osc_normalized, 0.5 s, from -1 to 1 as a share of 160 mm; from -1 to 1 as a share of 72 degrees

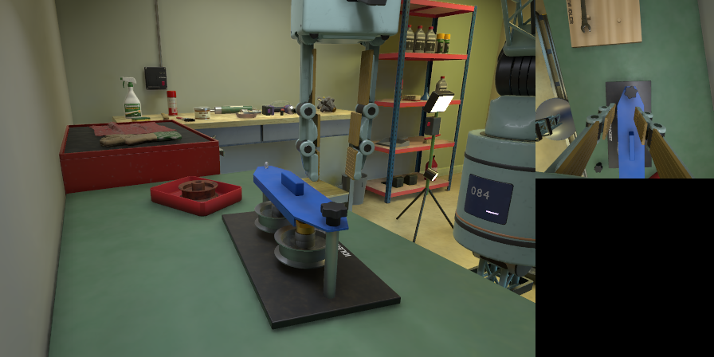R 816 178 199, 1 0 -100, 94 -34 1, 47. Camera 1119 573 314, -43 -86 -28, -89 45 0

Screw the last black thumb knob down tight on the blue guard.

[-0.405, -0.629, -0.021, 0.004, -0.004, 0.437, 0.46]
